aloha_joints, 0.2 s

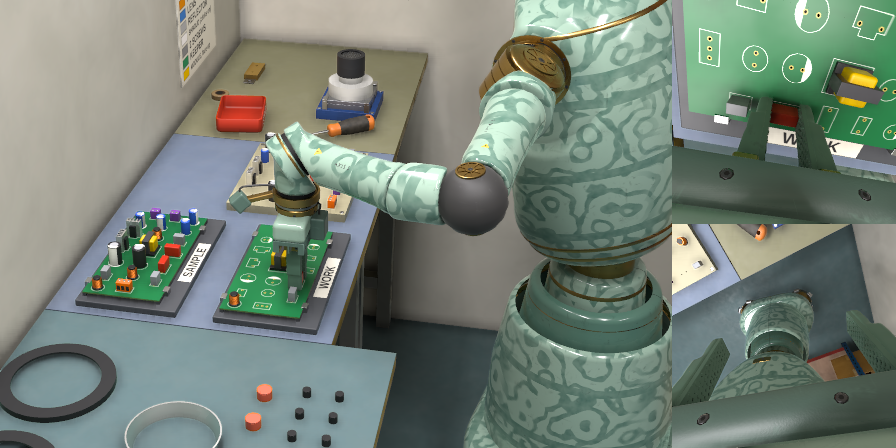R joints 145 36 -89 113 -94 123 -142, 401 -130 301, 0 0 -100, 0 -100 0, 110. L joints 135 100 -125 117 115 -104 63, 381 488 19, 0 0 -100, 21 -98 0, 23. Torso joints 179. Base. Camera -228 1787 953, 33 -80 -51, -92 -39 1
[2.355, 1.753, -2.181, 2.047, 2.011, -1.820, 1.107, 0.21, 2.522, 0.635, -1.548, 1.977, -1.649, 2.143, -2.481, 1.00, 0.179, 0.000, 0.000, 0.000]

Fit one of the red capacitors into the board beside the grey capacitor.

[2.354, 1.751, -2.184, 2.045, 2.008, -1.814, 1.105, 0.35, 2.523, 0.634, -1.548, 1.976, -1.649, 2.144, -2.482, 1.00, 0.179, 0.000, 0.000, 0.000]
